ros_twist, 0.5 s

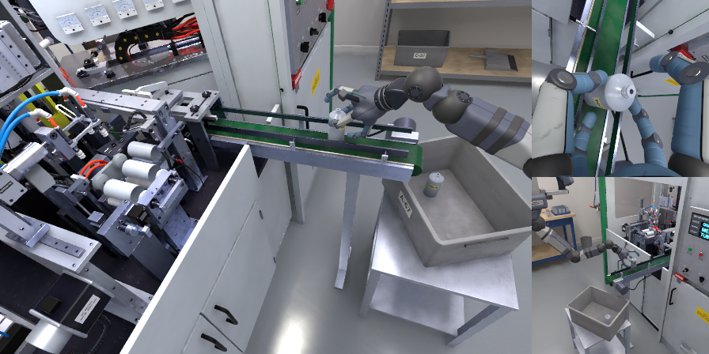R 614 -240 975, 72 -29 -63, -37 -93 0, 40, tips 0 -33 146, 57 0 146, -1 23 148, -64 0 146. Base. Camera 491 434 1504, 35 -57 -74, -92 -36 -15

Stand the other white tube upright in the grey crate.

twist: {linear: {x: -0.153, y: 0.027, z: 0.060}, angular: {x: 0.00, y: -0.01, z: -0.05}}
gripper: {position: 0.025}
thumb: {thumb_x: 0.000, thumb_y: 0.000, thumb_z: 0.000}
index: {index_x: 0.000, index_y: 0.000, index_z: 0.000}
middle: {middle_x: 0.000, middle_y: 0.000, middle_z: 0.000}
ring: {ring_x: 0.000, ring_y: 0.000, ring_z: 0.000}
cmd_vel: {linear: {x: 0.000, y: 0.000}, angular: {z: 0.000}}
